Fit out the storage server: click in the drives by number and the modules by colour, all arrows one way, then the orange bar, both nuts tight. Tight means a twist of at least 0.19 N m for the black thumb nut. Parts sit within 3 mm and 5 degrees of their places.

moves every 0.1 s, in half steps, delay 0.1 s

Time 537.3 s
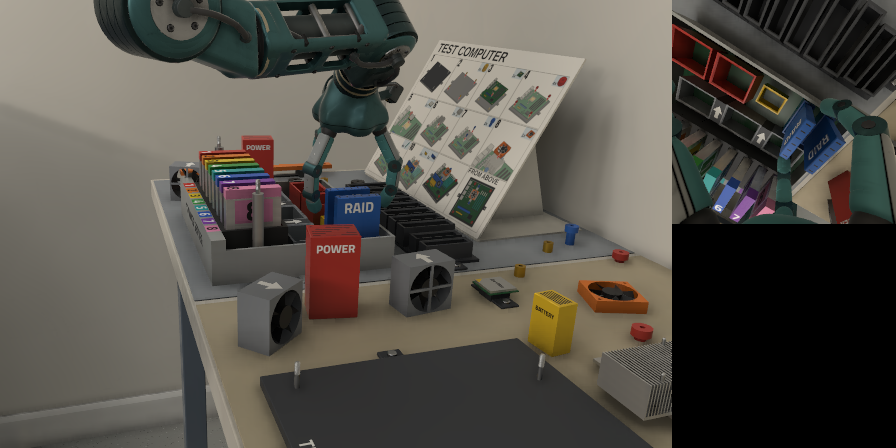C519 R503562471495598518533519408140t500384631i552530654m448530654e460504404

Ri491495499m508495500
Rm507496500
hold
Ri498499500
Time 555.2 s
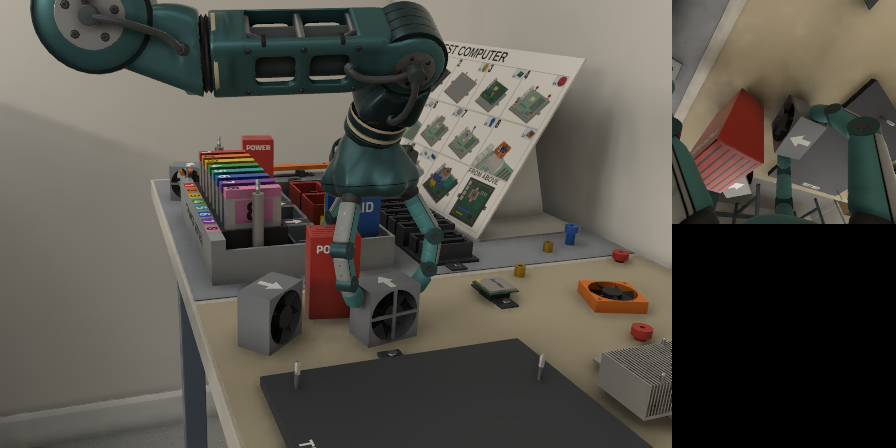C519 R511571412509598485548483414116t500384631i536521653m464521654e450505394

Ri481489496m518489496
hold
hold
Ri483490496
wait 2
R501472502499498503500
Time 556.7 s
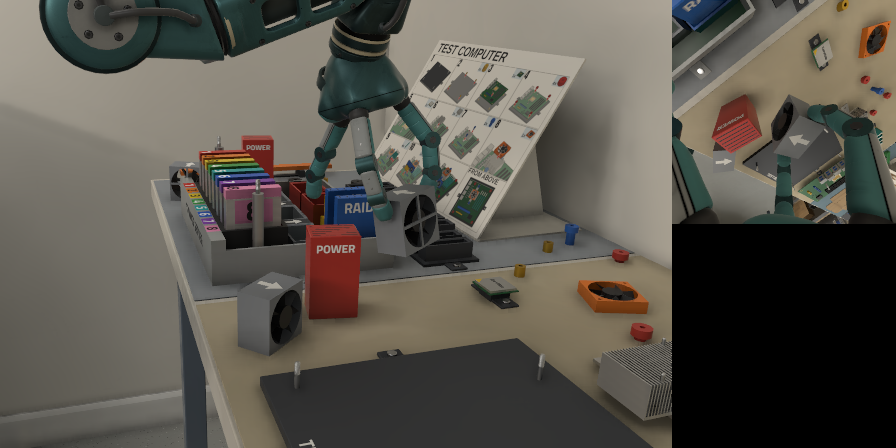C519 R515550425533594487570467437115t500384631i535520655m464521655e450505395

R515500552492440481500
R513502549491440482500
R513500546491440482500
R512500545489440483500
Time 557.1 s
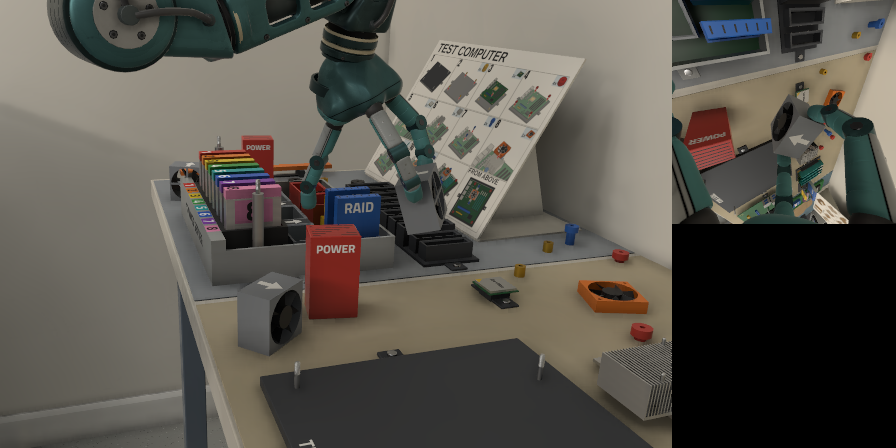C519 R519550437549587500585453475115t500384631i535520655m464521655e452505397

R513500542489440486500
R513500539487440487500
R513500539484440486500
R512498540482440488500
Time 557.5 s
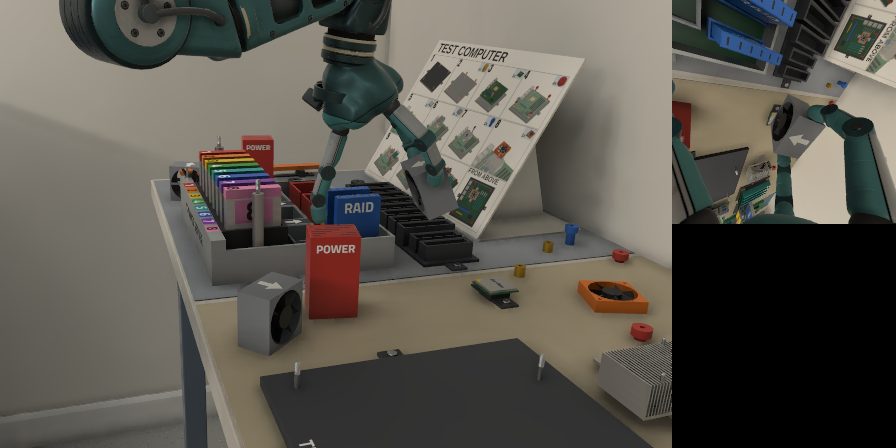C519 R522550446554582517580443518115t500384631i535520655m464521655e454505400

R511498538482440490500
R511498536481440493500
R512500533480440494500
R511498531476440496500
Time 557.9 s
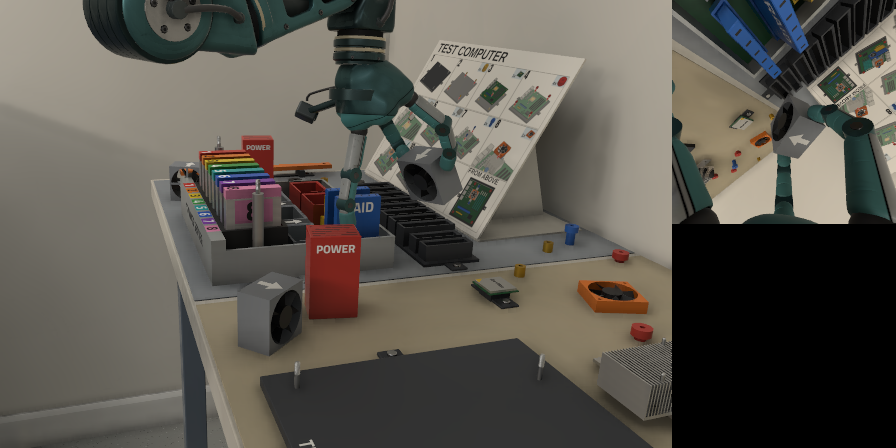C519 R525550455550581530558443559115t500384631i535520655m464521655e458504404

R509498532475442497500
R507498533474442500500
R505498533472444504500
R503498531469446508500
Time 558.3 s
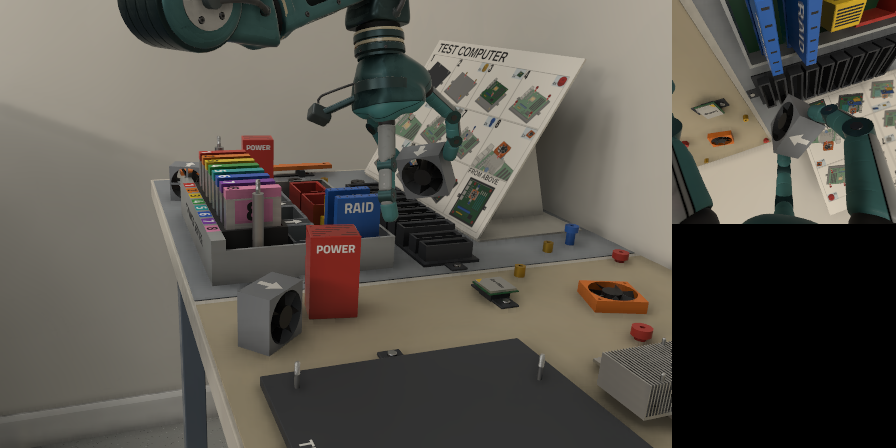C519 R526550462537587533524456587115t500384631i535520655m464521655e464501412

R502498532469446511500
R500498533468448516500
R497498535467452519500
R485498543470454520500
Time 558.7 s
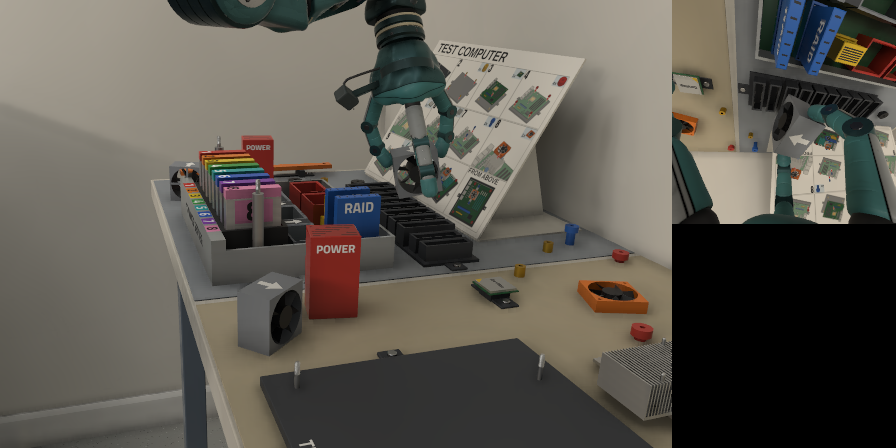C519 R526550469517596523489479597115t500384631i535520655m464521655e472496423

R474498548478452517500
R470498538486446511500
R469498525493440507500
R463498517496438505500
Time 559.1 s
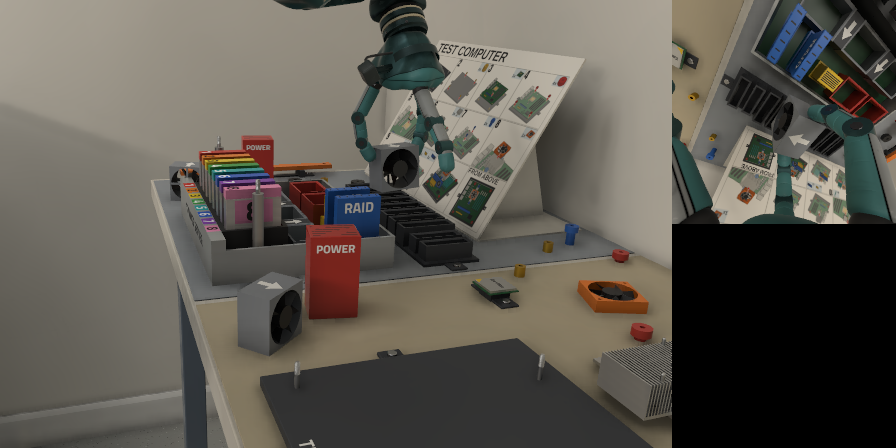C519 R522550478499600507454493589115t500384631i535520655m464521655e476488435

R458498513497438507500
R453500509498438508500
R448500508498436508500
R444500505500436507500
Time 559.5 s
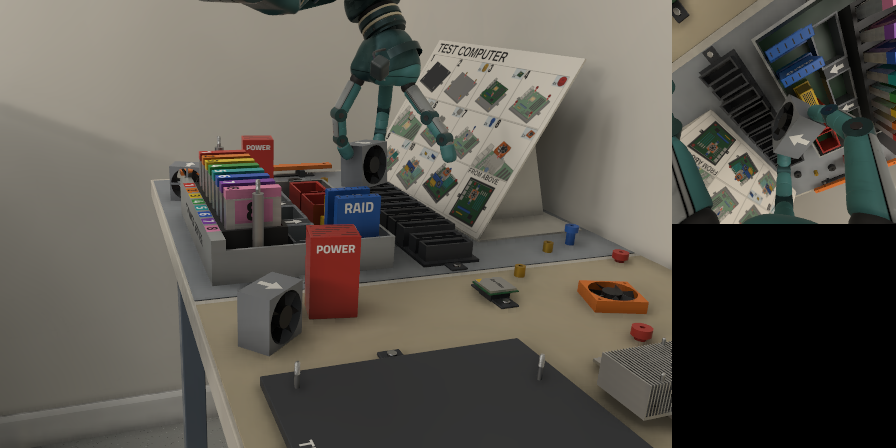C519 R512549481492600502419492558115t500384631i535520655m464521655e469492433

R443502504503438508500
R442504502503438508500
R443508501504438507500
R444516503504438507500
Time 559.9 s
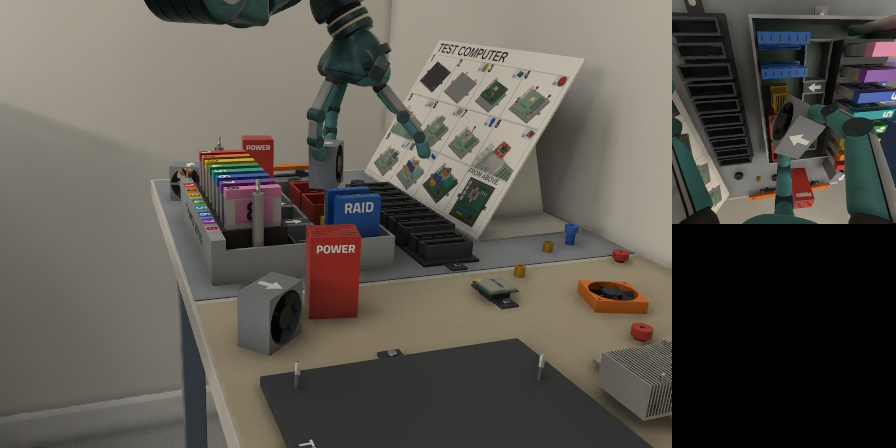C519 R500550482486599497402487514115t500384631i535520655m464521655e462497427

R447526503504442507500
R461536502506458506500
R478542500505476504500
R490528499501490502500
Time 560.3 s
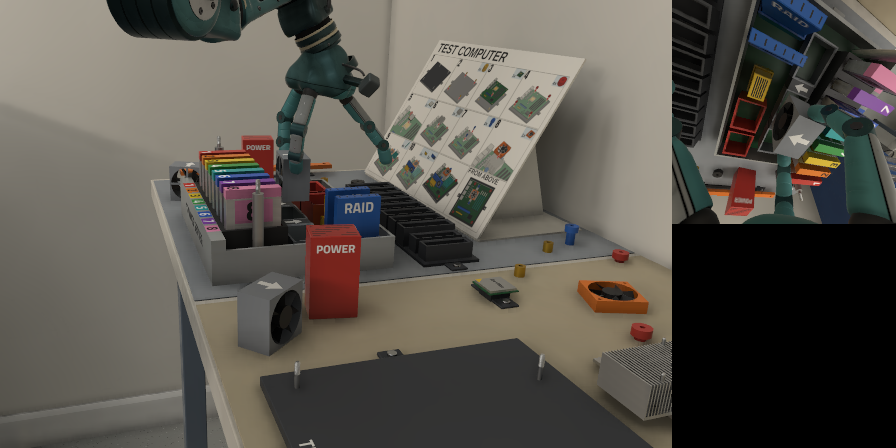C519 R489556482484599494405483473115t500384631i535520655m464521655e457500420

hold
hold
R502498499501500502500
hold
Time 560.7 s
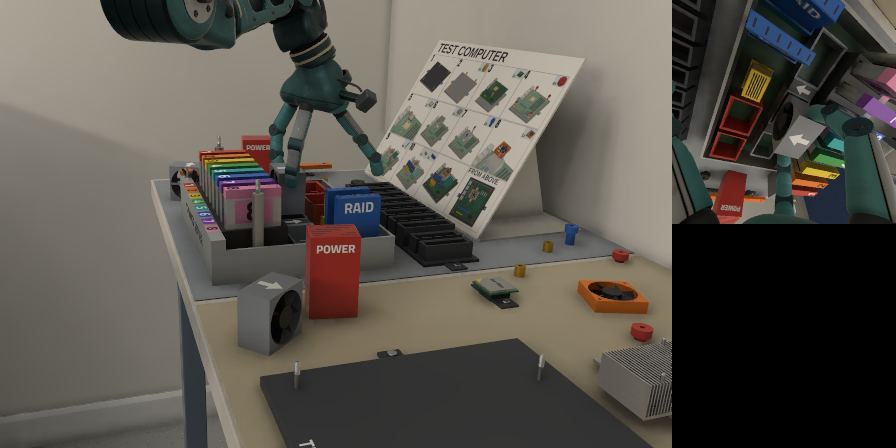C519 R488559482484598494407483469115t500384631i535520655m464521655e456501419

hold
hold
R498502501499498498500
R497504502
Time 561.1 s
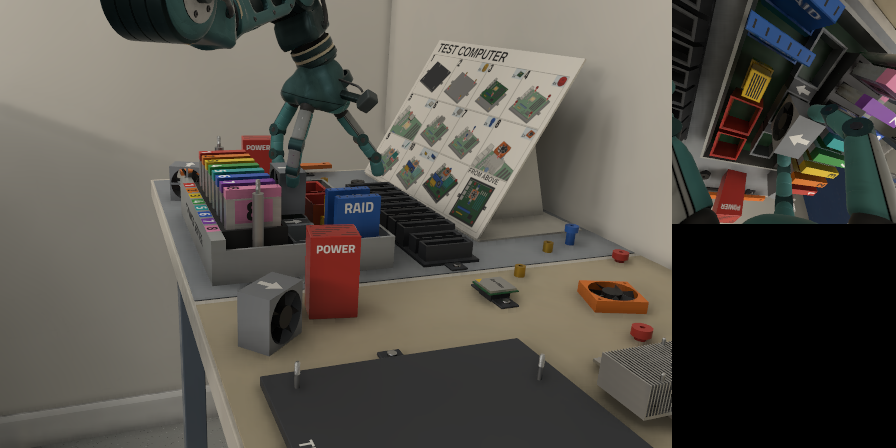C519 R488559482483598494407482469115t500384631i535520655m464521655e456501419

R497508502
R498514501
R500522500
R500528500
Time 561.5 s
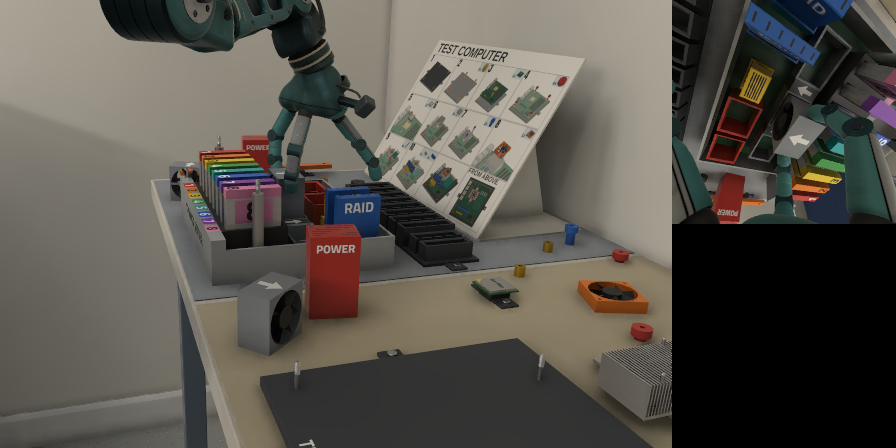C519 R487562482484598494407483468115t500384631i535520655m464521655e456501419

R500530500502500499500
R500532500
R499536498
R497540499
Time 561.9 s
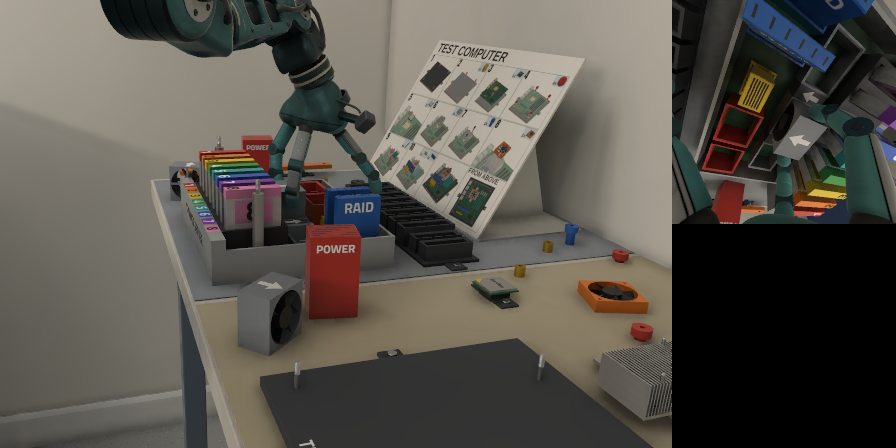C519 R488567482484599494407483468115t500384631i536521655m465520654e456500419

R497534499
R499520498
R499504498
R496496498
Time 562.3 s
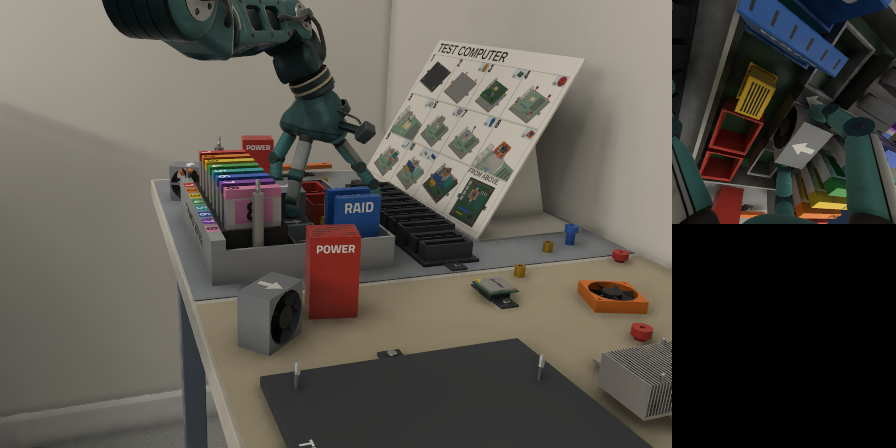C519 R488569483484598494407483467115t500384631i536521655m465520654e457500420

R497496499
hold
R499498498
R499498498500500500500
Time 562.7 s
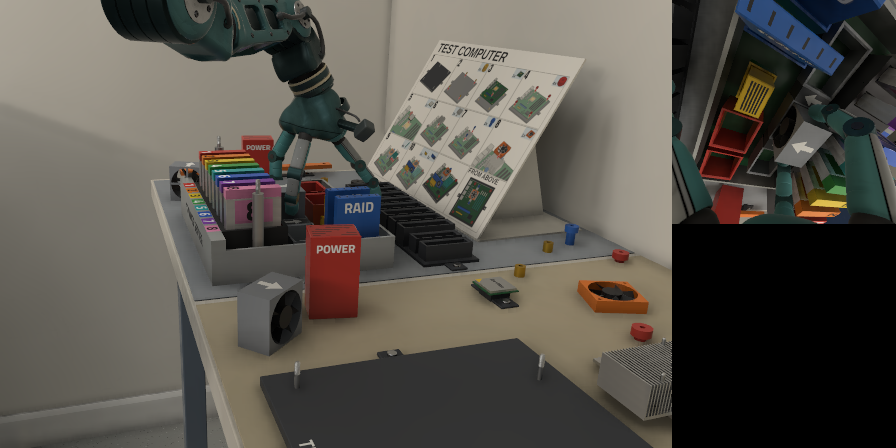C519 R488569482484599494407483468115t500384631i536521655m465520654e456501419

hold
Ri505503500m494503500
Ri517510499m483510499
Ri521512498m479512498
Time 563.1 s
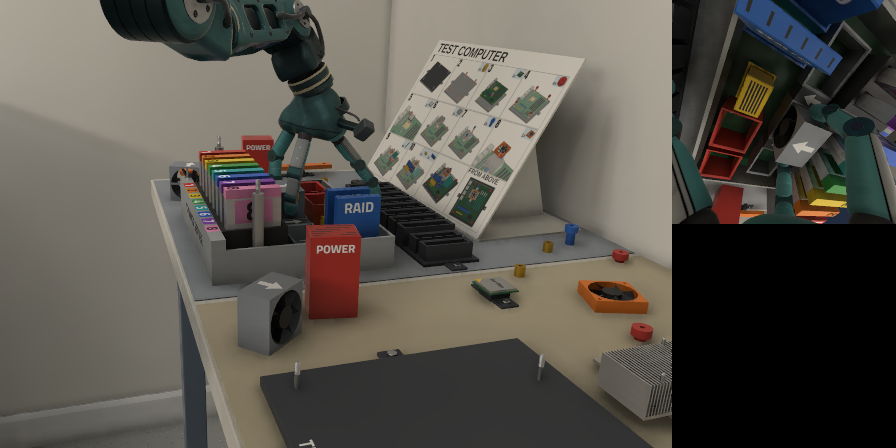C519 R487569482484599494407483468118t500384631i538522655m463521655e456501419

Ri515509498m485508498
Ri499500499m500500499
Ri492495499m507496500
Rm508496500
